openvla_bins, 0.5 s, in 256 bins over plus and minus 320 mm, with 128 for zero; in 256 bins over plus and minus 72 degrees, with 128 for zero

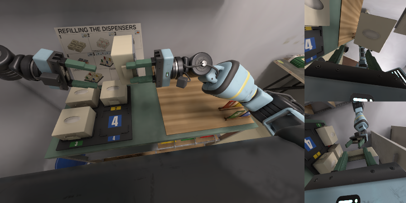R -63 -89 320, -99 12 -5, -3 -57 -82, 47. L -199 -80 339, 93 10 36, 34 -58 -74, 65. Base. Head -8 55. Camera 1302, 0 -57 -82

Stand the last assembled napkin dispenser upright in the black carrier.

128 127 128 128 127 129 69 148 127 120 131 145 116 151 128 128 128 128 128
